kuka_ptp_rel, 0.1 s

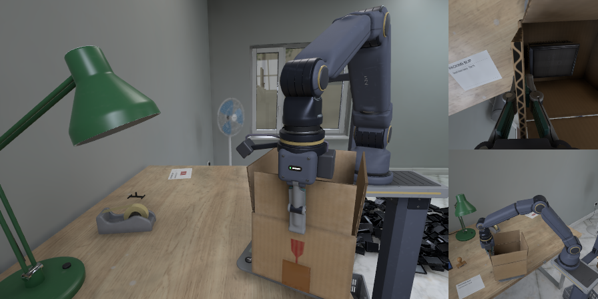R joints -54 33 -1 83 0 67 75, 394 368 1048, -3 -6 -100, -39 -92 7, 3. Camera 475 722 1261, 11 -96 -24, -99 -10 -3

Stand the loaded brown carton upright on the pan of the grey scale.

PTP_REL {A1 0.01, A2 0.26, A3 0.00, A4 0.36, A5 0.01, A6 -0.63, A7 -0.01}
GRIP(0.4)
